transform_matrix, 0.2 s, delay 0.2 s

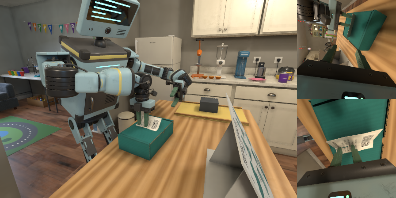R 458 -71 937, 0 0 -100, 99 12 0, 28. L 517 118 1016, 11 -92 -37, -6 36 -93, 59. Base. Camera 892 -591 1274, -58 76 -30, 80 60 -1
right matrix: -0.125 0.992 -0.001 0.458 0.992 0.125 0.004 -0.071 0.004 -0.001 -1.000 0.937; gripper: 0.028
left matrix: -0.993 -0.057 0.108 0.517 -0.121 0.364 -0.923 0.118 0.013 -0.930 -0.368 1.016; gripper: 0.059
base: 0.000 0.000 0.000

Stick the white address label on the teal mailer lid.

right matrix: -0.123 0.992 -0.001 0.458 0.992 0.123 0.003 -0.072 0.003 0.000 -1.000 0.933
left matrix: -0.993 -0.053 0.101 0.516 -0.113 0.364 -0.925 0.136 0.012 -0.930 -0.367 1.032
